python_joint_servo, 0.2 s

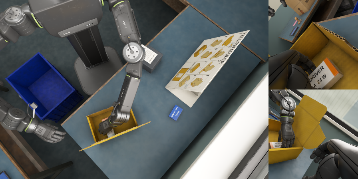R joints 90 76 -107 105 111 -22 -19, 529 -279 162, 15 29 -95, 81 51 29, 40, tips 12 13 105, 18 66 105, 3 66 106, -10 66 102, -23 67 92. L joints 77 0 -109 43 -50 43 109, 587 -80 24, 10 0 -99, 4 100 0, 37, tips 12 -9 105, 18 -58 105, 4 -59 105, -10 -59 102, -23 -53 92. Torso joints 729. Base. Camera 704 27 1045, -24 11 -96, 41 91 1
right.servo_j([1.579, 1.330, -1.861, 1.841, 1.933, -0.391, -0.336])
right.gripper.move(0.040)
right.move_thumb(0.012, 0.013, 0.105)
right.move_index(0.018, 0.066, 0.105)
right.move_middle(0.003, 0.066, 0.106)
right.move_ring(-0.010, 0.066, 0.102)
right.move_little(-0.023, 0.067, 0.092)
left.servo_j([1.346, 0.007, -1.903, 0.754, -0.871, 0.748, 1.901])
left.gripper.move(0.037)
left.move_thumb(0.012, -0.009, 0.105)
left.move_index(0.018, -0.058, 0.105)
left.move_middle(0.004, -0.059, 0.105)
left.move_ring(-0.010, -0.059, 0.102)
left.move_little(-0.023, -0.053, 0.092)
torso.move(0.729)
base.move(0.000, 0.000, 0.000)

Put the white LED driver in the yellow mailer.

right.servo_j([1.579, 1.329, -1.861, 1.841, 1.932, -0.392, -0.335])
right.move_thumb(0.012, 0.012, 0.105)
right.move_middle(0.003, 0.066, 0.105)
left.servo_j([1.346, 0.013, -1.903, 0.760, -0.871, 0.747, 1.900])
left.gripper.move(0.022)
left.move_thumb(0.012, -0.029, 0.102)
left.move_index(0.017, -0.047, 0.102)
left.move_middle(0.004, -0.052, 0.102)
left.move_ring(-0.010, -0.057, 0.102)
